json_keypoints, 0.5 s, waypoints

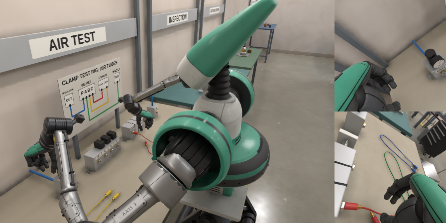R 483 -378 99, -1 0 -100, -39 -92 0, 24, tips 15 27 124, 24 67 125, 6 67 125, -10 40 66, -22 39 59. L 500 241 254, 0 0 -100, -100 0 0, 24, tips 15 -27 124, 24 -66 125, 6 -66 125, -10 -41 66, -21 -39 60. Base. Camera -136 691 798, 37 -82 -44, -91 -41 1
{"right": {"points": [483.4, -377.6, 218.6, 491.5, -357.2, 98.5, 474.0, -398.1, 98.6], "thumb": [15.1, 27.2, 124.0], "index": [24.0, 66.6, 125.3], "middle": [5.9, 66.6, 124.9], "ring": [-9.9, 40.4, 65.7], "little": [-21.5, 39.2, 59.2]}, "left": {"points": [500.1, 241.4, 374.3, 478.1, 241.4, 254.3, 522.2, 241.4, 254.3], "thumb": [15.1, -27.1, 124.2], "index": [23.7, -66.3, 125.3], "middle": [6.5, -66.1, 125.4], "ring": [-9.6, -40.5, 66.3], "little": [-21.4, -39.3, 59.8]}, "base": [0.0, 0.0, 0.000]}

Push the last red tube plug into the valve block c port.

{"right": {"points": [440.9, -333.8, 194.1, 460.4, -322.7, 74.2, 421.9, -345.3, 74.1], "thumb": [15.1, 27.1, 124.0], "index": [24.0, 66.5, 125.3], "middle": [5.8, 66.7, 124.9], "ring": [-9.9, 40.7, 65.9], "little": [-21.1, 39.5, 59.6]}, "left": {"points": [501.1, 241.8, 373.5, 478.8, 241.8, 253.5, 523.3, 241.8, 253.5], "thumb": [15.2, -26.3, 124.6], "index": [23.7, -66.5, 125.4], "middle": [6.4, -65.8, 125.2], "ring": [-9.7, -40.7, 65.6], "little": [-21.1, -39.5, 60.1]}, "base": [0.2, 0.1, 0.000]}
